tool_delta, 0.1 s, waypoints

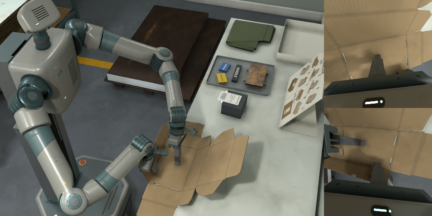R -85 1437 1034, 16 96 22, -30 26 -92, 0. L 18 1474 1099, -2 95 -30, -35 -29 -89, 0. Base. Camera 2290, -3 71 71, 100 4 0

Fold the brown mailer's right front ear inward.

R485492508500499500500 L496496510501500499500 B500500500
